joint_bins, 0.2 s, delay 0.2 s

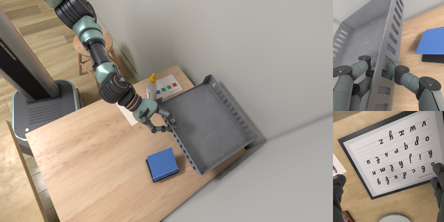R joints 27 0 88 0 -115 -90, 544 -237 147, 0 0 -100, 0 100 0, 126, tips 0 -75 146, 12 74 147, -12 74 147. L joints 10 35 75 -15 -49 105, 587 637 138, 55 66 -51, 27 -72 -63, 0, tips 0 5 144, 12 -15 147, -12 -6 146. Torso joints 765. Camera 764 474 732, -36 26 -89, 32 94 15

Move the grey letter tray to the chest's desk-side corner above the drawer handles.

128 128 128 128 128 128 255 128 128 128 128 128 128 128 128 128 129 127 127 125 129 128 0 128 128 128 128 128 128 128 128 128 128
